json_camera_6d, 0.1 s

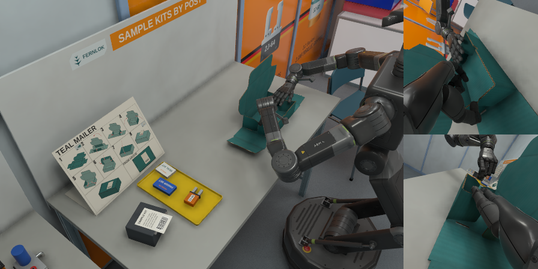R 439 -139 1827, -14 97 22, -58 10 -81, 28, tips 53 105 74, 27 143 97, 4 153 102, -17 144 98, -40 123 85. L 300 -69 1644, -20 53 82, -60 59 -53, 30, tips 16 -16 107, 16 -77 108, 6 -44 74, -10 -40 66, -21 -39 60. Base. Camera 1125, -2 -75 -66
{"right": {"position": [0.439, -0.139, 1.827], "rotation": [0.806, 0.236, -0.543, -0.576, 0.100, -0.811], "gripper": 0.028, "thumb": [0.053, 0.105, 0.074], "index": [0.027, 0.143, 0.097], "middle": [0.004, 0.153, 0.102], "ring": [-0.017, 0.144, 0.098], "little": [-0.040, 0.123, 0.085]}, "left": {"position": [0.300, -0.069, 1.644], "rotation": [0.772, 0.604, -0.200, -0.602, 0.593, -0.534], "gripper": 0.030, "thumb": [0.016, -0.016, 0.107], "index": [0.016, -0.077, 0.108], "middle": [0.006, -0.044, 0.074], "ring": [-0.010, -0.040, 0.066], "little": [-0.021, -0.039, 0.060]}, "base": [0.000, 0.000, 0.000]}

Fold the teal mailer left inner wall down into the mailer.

{"right": {"position": [0.445, -0.124, 1.838], "rotation": [0.787, 0.175, -0.592, -0.613, 0.106, -0.783], "gripper": 0.028, "thumb": [0.051, 0.104, 0.075], "index": [0.026, 0.144, 0.096], "middle": [0.004, 0.153, 0.102], "ring": [-0.017, 0.144, 0.098], "little": [-0.042, 0.119, 0.089]}, "left": {"position": [0.277, -0.074, 1.608], "rotation": [0.790, 0.557, -0.257, -0.597, 0.601, -0.531], "gripper": 0.029, "thumb": [0.015, -0.016, 0.108], "index": [0.016, -0.077, 0.108], "middle": [0.006, -0.044, 0.075], "ring": [-0.010, -0.040, 0.066], "little": [-0.021, -0.039, 0.060]}, "base": [0.000, 0.000, 0.000]}
